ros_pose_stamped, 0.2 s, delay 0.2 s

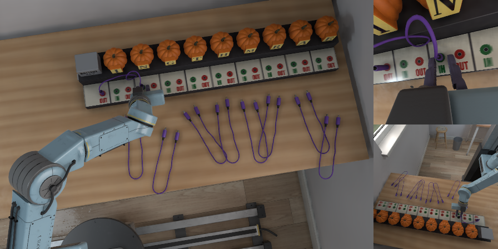R 649 -371 52, 70 0 -72, -2 -100 -2, 22. Base. Camera 330 -474 1200, 15 -3 -99, -17 -99 0
pose: {position: {x: 0.6488, y: -0.3709, z: 0.0521}, orientation: {x: -0.927, y: 0.011, z: -0.375, w: 0.006}}
gripper: {position: 0.0216}
base: {forward: 0.0000, left: 0.0000, turn_left: 0.000}

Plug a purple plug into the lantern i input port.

pose: {position: {x: 0.6197, y: -0.3696, z: 0.0886}, orientation: {x: -0.926, y: 0.040, z: -0.375, w: 0.018}}
base: {forward: 0.0000, left: -0.0001, turn_left: 0.000}
